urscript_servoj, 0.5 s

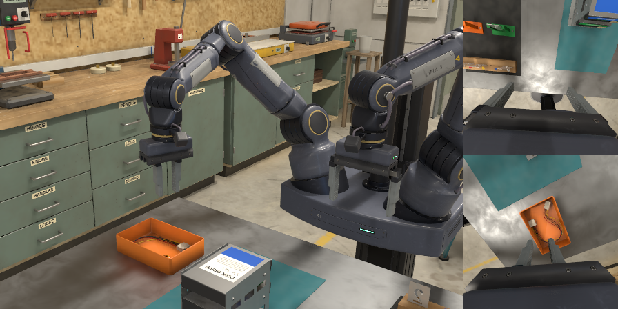R joints 18 36 27 74 -37 77 -56, 546 -279 167, 0 -1 -100, 94 -34 0, 31. L joints -18 19 3 99 -21 71 29, 425 136 209, 0 0 -100, 0 -100 0, 110. Torso joints 523. Base. Camera 1347 507 645, -75 -57 -33, -61 80 1
servoj([0.3126, 0.6299, 0.4685, 1.2977, -0.6413, 1.3523, -0.9714]) # right
rq_move(184) # right
servoj([-0.3135, 0.3317, 0.0486, 1.7232, -0.3636, 1.2369, 0.5069]) # left
rq_move(0) # left
set_torso([0.523])
set_base([0.000, 0.000, 0.0000])

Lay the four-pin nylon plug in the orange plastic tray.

halt
